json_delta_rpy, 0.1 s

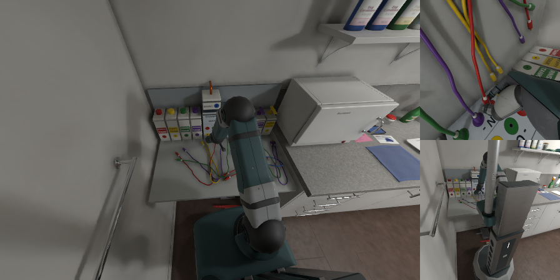R 670 8 904, 61 -56 -56, 32 82 -47, 1, tips 13 37 123, 16 61 124, 7 45 63. Base. Head -10 49. Camera 16 160 1661, 64 -11 -76, -17 -99 0

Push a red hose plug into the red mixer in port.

{"arm": {"position": {"x": 3.4, "y": 3.0, "z": -2.0}, "rotation": {"roll": -0.4, "pitch": 0.3, "yaw": 1.0}, "grip": 0.00, "thumb": {"thumb_x": -0.3, "thumb_y": -2.7, "thumb_z": 1.9}, "index": {"index_x": -1.2, "index_y": 1.9, "index_z": 1.8}}}
